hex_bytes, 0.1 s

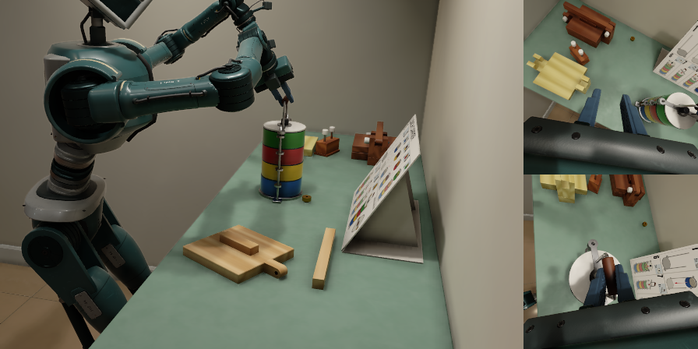R 80 314 1565, 47 77 42, 88 -46 -14, 16. L 34 232 1821, 60 80 3, 5 0 -100, 32. Base. Camera 590, 1 32 95, 100 -4 0

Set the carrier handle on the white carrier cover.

8008008007F68017FCBC7800800800800800800B50800800800
